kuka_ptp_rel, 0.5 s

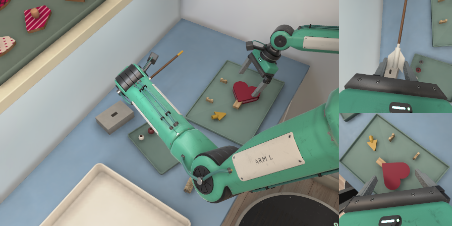R joints -9 20 -11 91 37 -59 134, 448 -249 71, 29 34 -90, 76 -64 0, 110. L joints 31 10 -33 63 45 -55 93, 708 66 183, 36 -48 -80, -88 11 -46, 45. Torso joints 945. Base. Camera 176 633 1033, 36 -50 -79, -83 -55 -3

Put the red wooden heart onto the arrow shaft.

R: PTP_REL {A1 0.37, A2 -0.75, A3 -0.09, A4 -1.81, A5 -0.32, A6 1.19, A7 -0.39}
L: GRIP(35.2)
